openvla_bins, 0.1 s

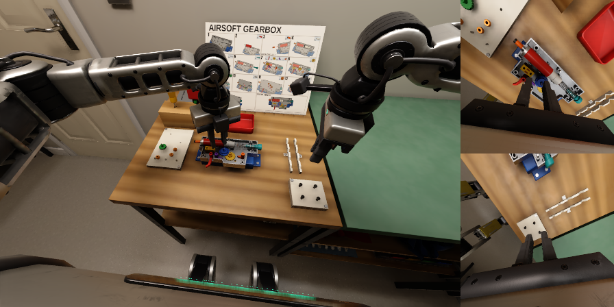R 193 -1 365, 0 62 79, 37 -73 57, 18. L -34 -35 470, 0 62 79, 92 -32 24, 22. Base. Head 6 52. Camera 439, 0 -62 -79

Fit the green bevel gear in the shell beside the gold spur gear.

128 128 128 128 128 128 41 107 125 130 128 128 128 52 128 128 128 128 128
